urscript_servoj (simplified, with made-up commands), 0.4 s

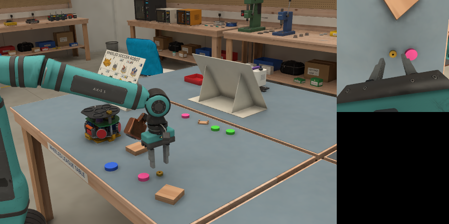R joints 23 -8 119 0 69 -113, 516 -194 56, 0 1 -100, -100 1 0, 45. Base. Camera -100 -1189 670, 52 78 -34, 82 -57 -4
servoj([0.4065, -0.1345, 2.0721, 0.0073, 1.2049, -1.9660])
rq_move(150)
set_base([0.000, 0.000, 0.0000])

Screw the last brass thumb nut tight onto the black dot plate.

servoj([0.4029, -0.1154, 2.1222, -0.0003, 1.1376, -1.9739])
